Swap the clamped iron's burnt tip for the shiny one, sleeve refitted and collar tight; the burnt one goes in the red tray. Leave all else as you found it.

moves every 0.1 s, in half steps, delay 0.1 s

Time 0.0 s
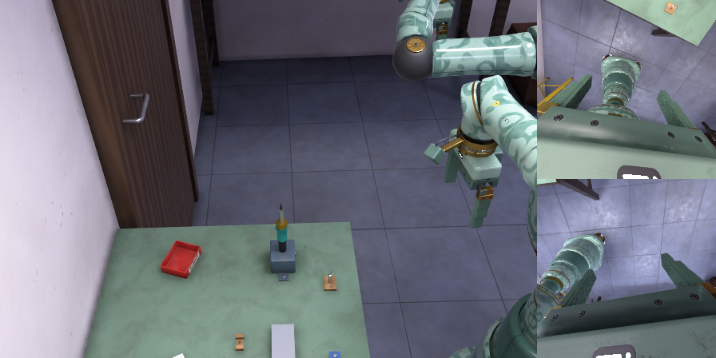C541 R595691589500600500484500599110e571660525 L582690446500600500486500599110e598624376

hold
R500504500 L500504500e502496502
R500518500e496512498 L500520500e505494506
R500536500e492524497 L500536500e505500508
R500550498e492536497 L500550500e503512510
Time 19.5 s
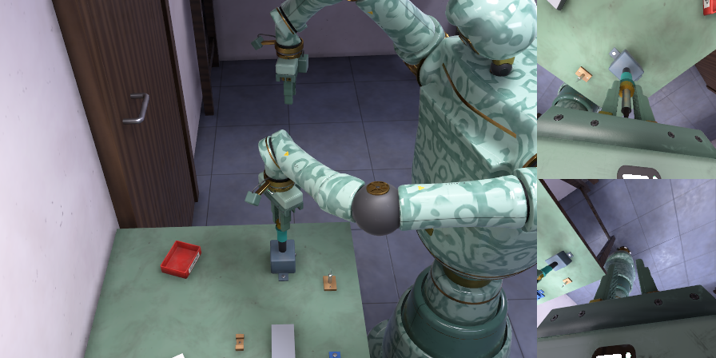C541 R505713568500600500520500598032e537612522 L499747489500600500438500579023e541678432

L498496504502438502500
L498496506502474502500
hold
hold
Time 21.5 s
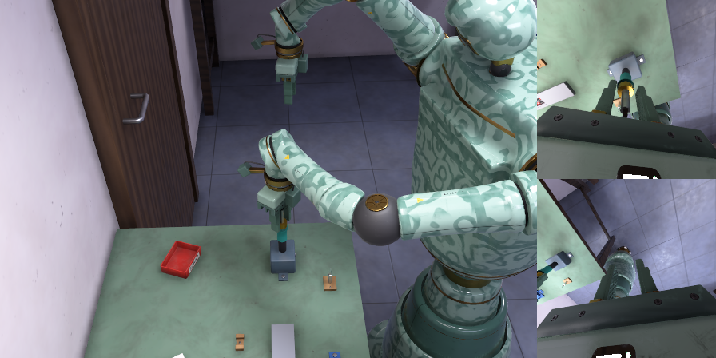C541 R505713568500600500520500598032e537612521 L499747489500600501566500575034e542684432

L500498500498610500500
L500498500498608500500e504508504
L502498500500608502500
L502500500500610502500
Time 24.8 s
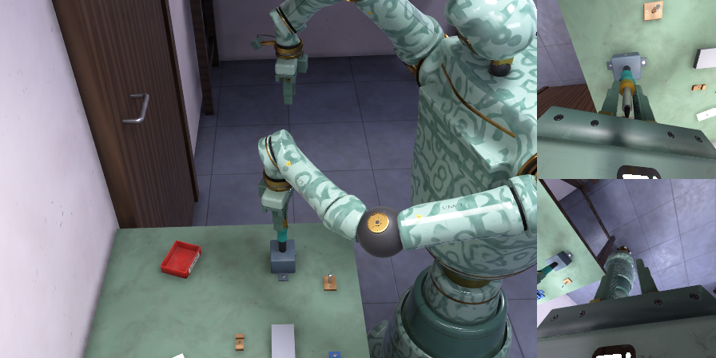C541 R505713568500600500520500598032e537612522 L498747489499600500476500403023e545694433

L506498502502390498500
L506498504502390498500
L506498504502390498500
L506498506502390498500
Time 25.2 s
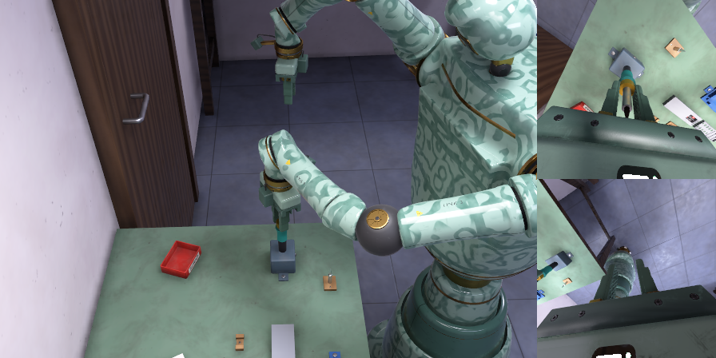C541 R505713568500600500520500598032e537612521 L498747488499600500552500415023e544692432

L506498506502390500500
L504498506502390500500
L504498506504392500500
L502498506504390500500
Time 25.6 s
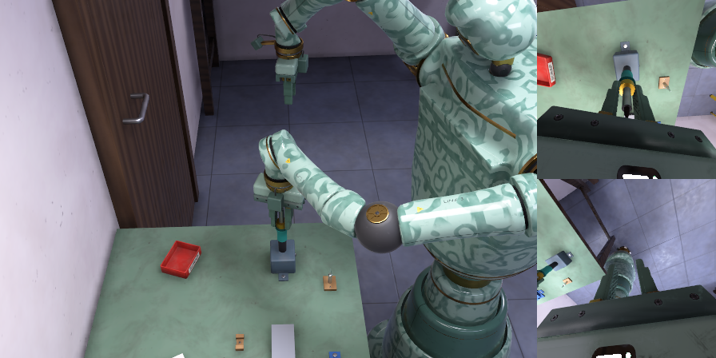C541 R505713568500600500520500598032e537612521 L499747488500600499595500468023e543689432

L502498508502390500500
L502498508502390500500
L500498506502390500500
L500498506502390502500e496476498
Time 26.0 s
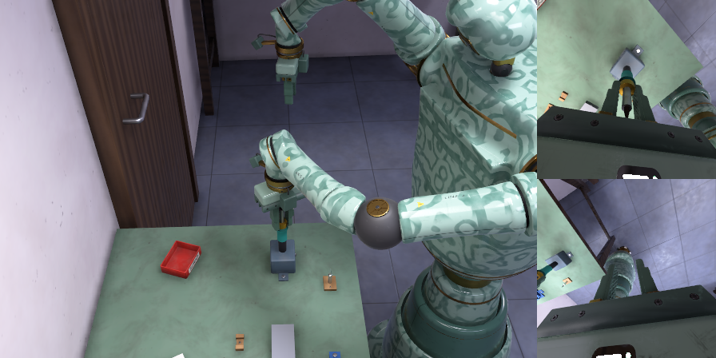C541 R505712568500600500520500598032e537612521 L499747488500600500585500552023e542686431

L498496506502390502500
L498496504502390502500
L496496504502390502500
L496496502502390502500
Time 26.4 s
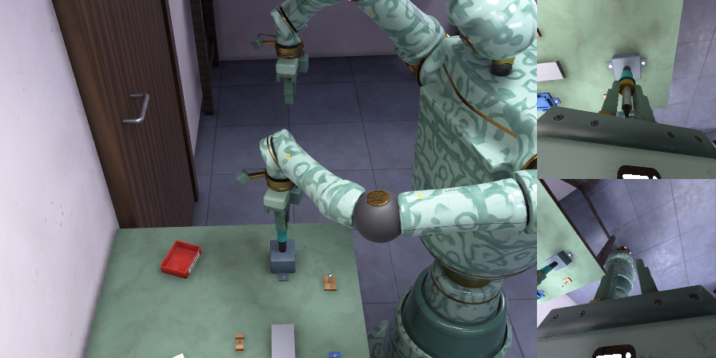C541 R505713568500600500520500598032e537612522 L500747489500600500523500597023e542682431

L496496502502390502500
L496496500502390502500
R500500500 L496496500502390502500
L496496498502396502500
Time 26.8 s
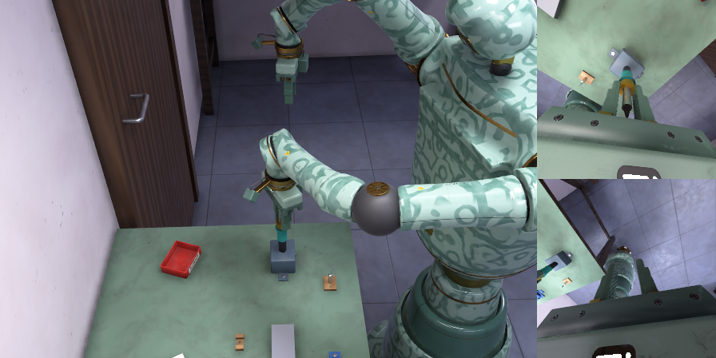C541 R505713568500600500520500598032e537612522 L500747489501600500448500585023e541678432

L496496498502434502500
L498496496500472502500
L498496496500494502500
hold
